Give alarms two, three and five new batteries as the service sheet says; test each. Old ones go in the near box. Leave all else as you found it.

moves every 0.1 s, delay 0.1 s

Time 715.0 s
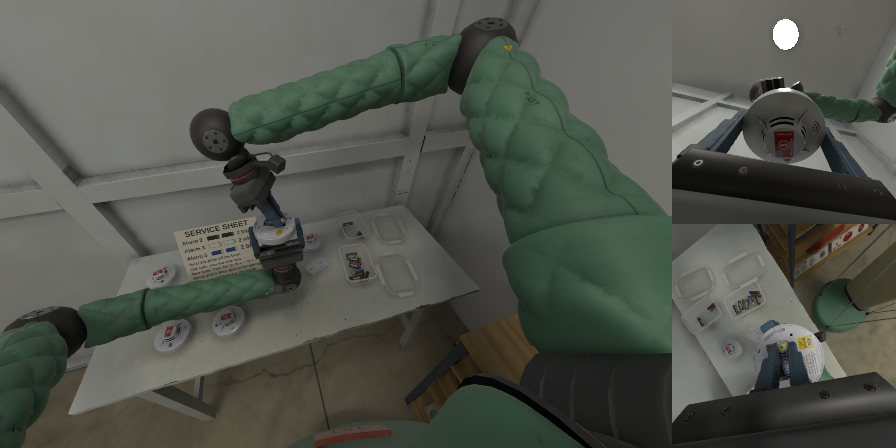C543 R466591348536593497495499400013e567513376 L462592348501400500596501529099e353619292 E483542

hold
hold
R500495499499500501500
R499489498499500503500
R500487497499500510500
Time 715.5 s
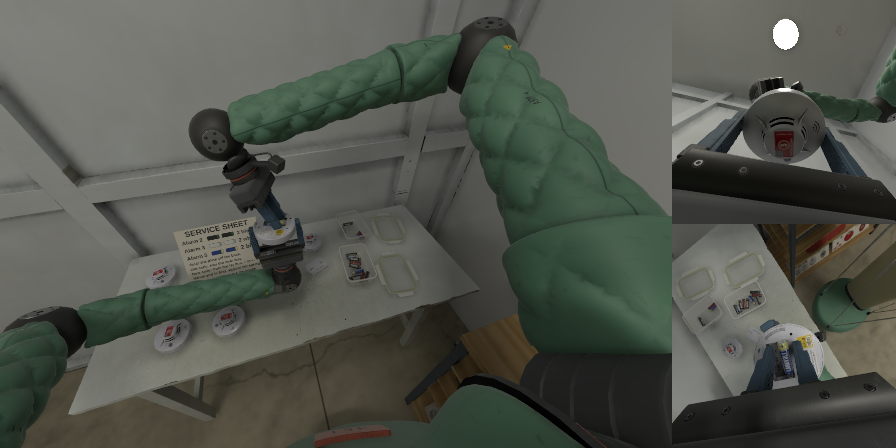C543 R466591348535594498495499400026e567513375 L462592348501400500596501529099e353619292 E483542

R503491495499501518500e538512499
R508496493498502524500e554521498
R510498492497502527500e561528495
R510498493497501528500
R509498493496501529500
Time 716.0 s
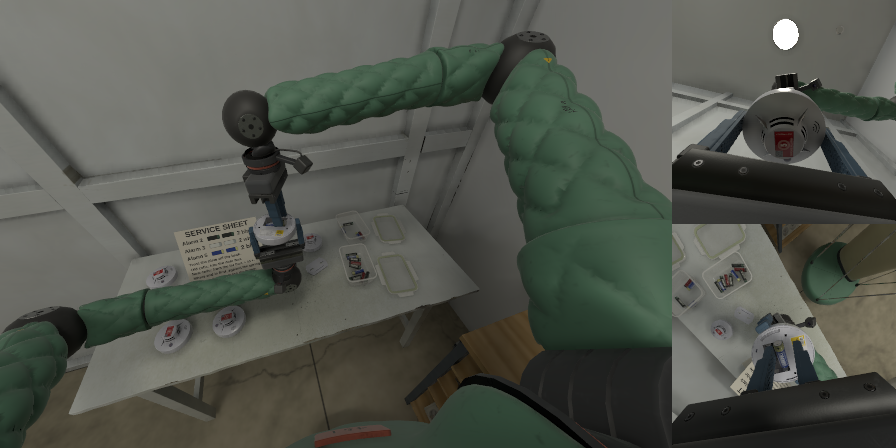C543 R467587346503600495494495400026e588519374 L462592348501400500596501529099e353619292 E483542

R505498494497501522500
R499502496499501511500
R493506498
R491507498
R492505499
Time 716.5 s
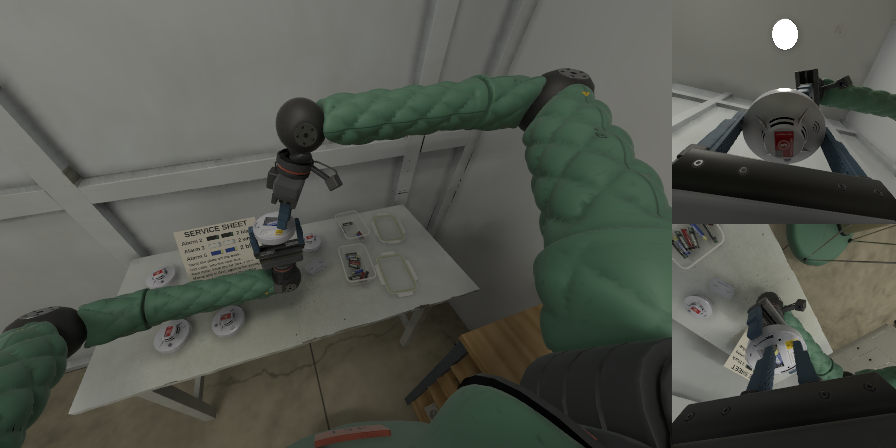C543 R468588344472596491495490401026e606531370 L462592349501400500596501529099e352619292 E483542

R495504499
R496503499
R495503498
R493502499
R493502499e491500503
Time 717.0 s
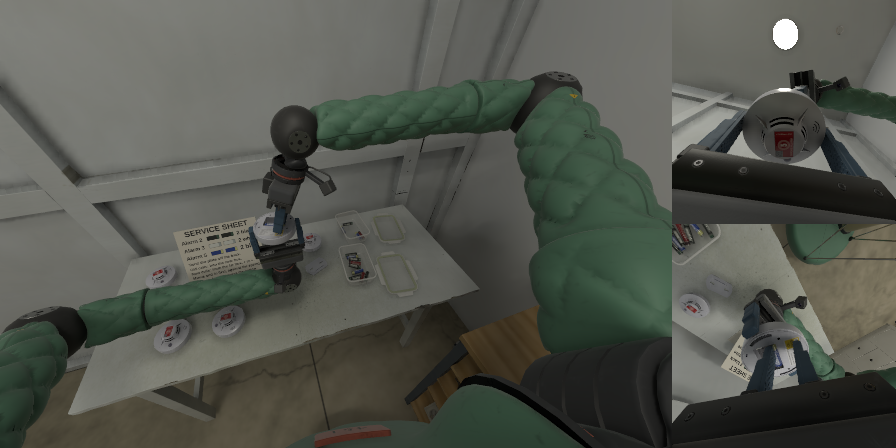C543 R465591344472596491495489401026e604532371 L462592348501400500596501529099e352619292 E483542

R494499499e494501503
R496493498e497501502
R498491498e498500501
R500494498
hold
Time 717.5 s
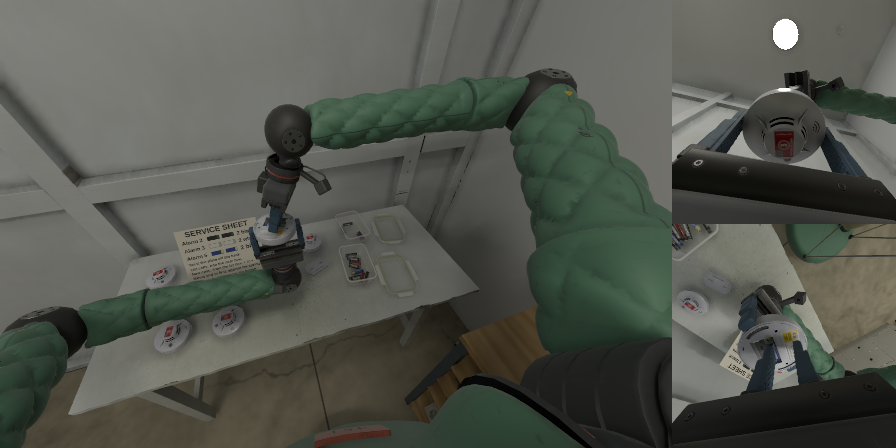C543 R463590345472596491495489401026e602531372 L462592348501400500596501529099e353619292 E483542

R500499499
hold
hold
hold
R499499499
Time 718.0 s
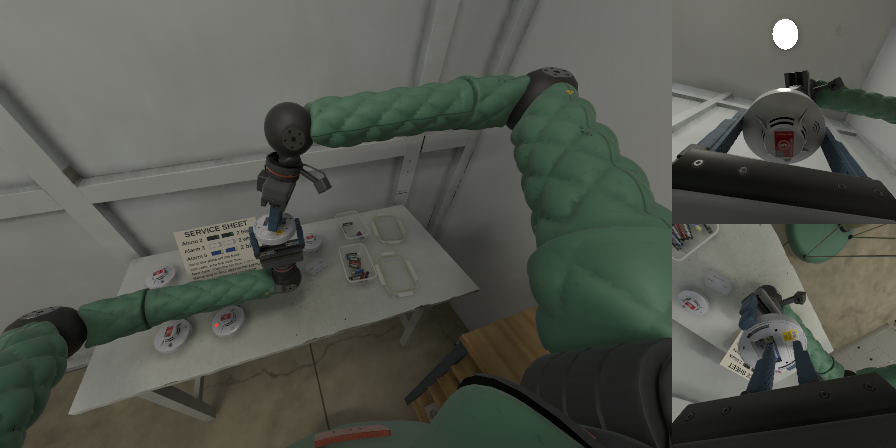C543 R463590345472596491495489401026e602531372 L462592348501400500596501529099e352619292 E483542

hold
hold
hold
R499490498500500500532
R499479498
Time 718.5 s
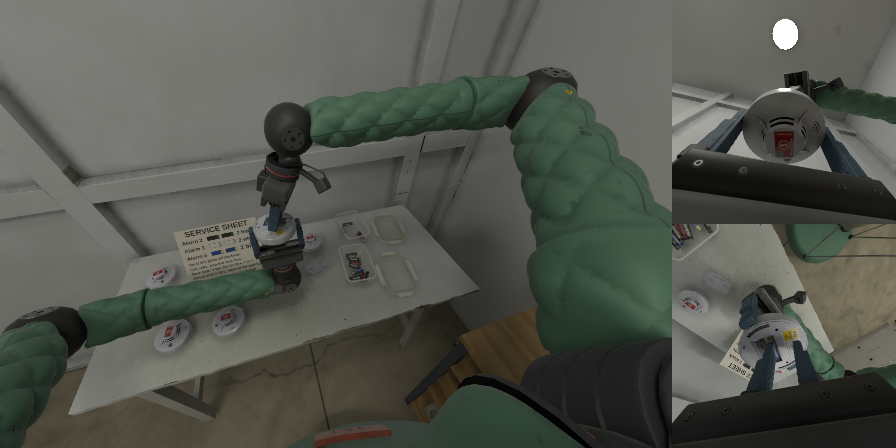C543 R463589345472596491495489401026e602531372 L462592348501400500596501529099e352619292 E483542

R500466498500499499500
R501458500501497498500e498482497
R503465506501496498500e499486497
R507479514501495497500e503495498
R512502524501495497500e507508499
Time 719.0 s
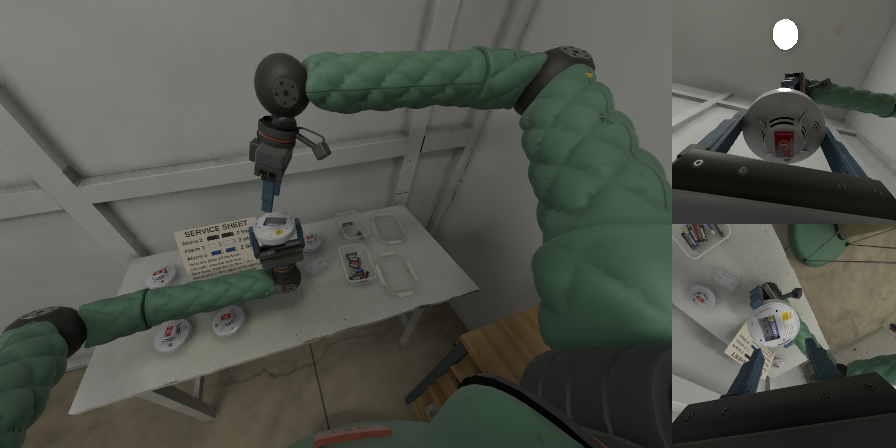C543 R464573347475596491499490400058e602523370 L462592348501400500596501529099e353619292 E483542

R516520534501495497500
R519532539501495497500
R520538542502495497500
R521542543502495497500e510526500
R521543543502494496500e509522500
